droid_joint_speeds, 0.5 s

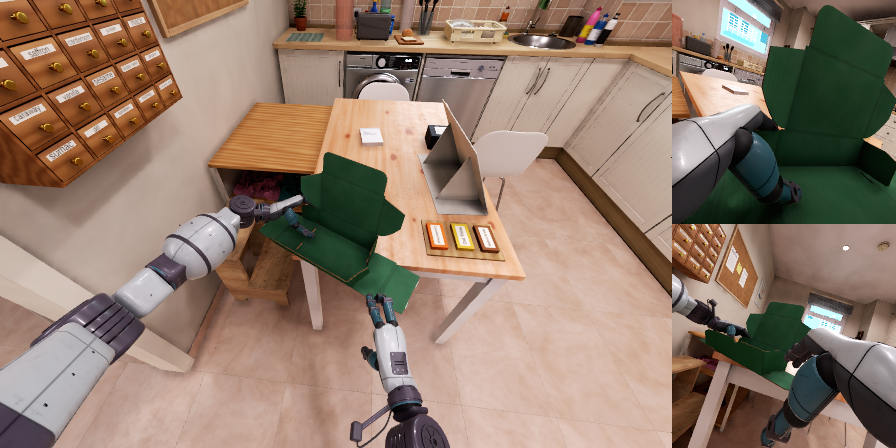R joints -12 17 -22 131 -59 -22 74, 439 -64 781, 66 26 -70, 74 -8 67, 115, tips 22 -11 152, 29 126 155, 6 122 155. L joints 60 34 -43 68 120 -48 -31, 789 116 772, -20 -78 -60, -87 42 -25, 68, tips 23 -12 154, 30 -95 155, 5 -105 154. Torso joints 466. Base. Head 4 48. Camera 199 5 1425, 67 5 -74, 7 -100 0

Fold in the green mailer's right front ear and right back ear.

[-0.05, -0.07, 0.07, 0.02, 0.15, -0.06, 0.12, 0.12, 0.000, 0.017, 0.001, 0.000, -0.012, 0.003, 0.000, -0.013, 0.000, 0.00, 0.00, 0.00, 0.00, 0.00, 0.00, 0.00, 0.45, 0.000, 0.000, 0.000, 0.000, 0.000, 0.000, 0.000, 0.000, 0.000, 0.000, 0.000, 0.000, 0.000, 0.00, 0.00]
